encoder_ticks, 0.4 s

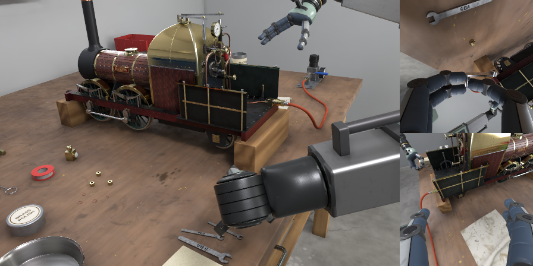R joints 28 100 179 54 -101 3, 644 -267 246, 30 75 -59, 93 -36 2, 126, tips 0 -75 146, 12 74 147, -12 74 147. L joints 36 79 74 54 -100 122, 503 257 64, 24 -80 -54, 85 -10 52, 2, tips 0 11 129, 12 -8 130, -12 -8 130. Torso joints 620. Camera 297 777 463, 48 -76 -44, -86 -52 -4
2369,3183,179,2667,902,2080,126,0,-75,146,12,74,147,-12,74,147,2455,2949,74,2659,916,3434,2,0,11,129,12,-8,130,-12,-8,130,620

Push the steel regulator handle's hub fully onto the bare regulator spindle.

2369,3183,179,2667,902,2080,126,0,-75,146,12,74,147,-12,74,147,2521,2866,31,2793,931,3638,0,0,6,126,12,-4,128,-12,-3,128,620
